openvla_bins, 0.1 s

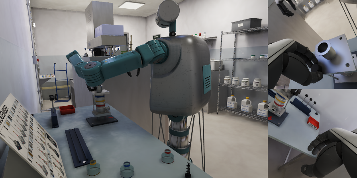R 1 -112 1397, 3 98 17, -98 6 -18, 38, tips 14 20 124, 24 73 125, 7 73 125. L -262 -2 1112, 3 98 17, -58 15 -80, 22, tips 17 -29 124, 24 -66 125, 6 -65 125. Base. Camera 393, -3 -98 -18

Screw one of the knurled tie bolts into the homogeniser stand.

128 128 128 128 128 128 101 128 128 128 128 128 128 128 128 128 128 128 128 126 87 121 57 128 128 128 128 128 128 128 128 128 128 128 128
